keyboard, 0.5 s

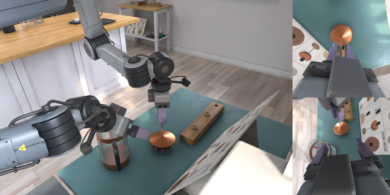R -68 422 507, 43 71 57, 80 0 -60, 94. L 30 490 639, 0 100 0, -3 0 100, 29. Base. Camera 636, -3 53 85, 100 6 0

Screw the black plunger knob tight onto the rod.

L> a1 f2 e25 x12
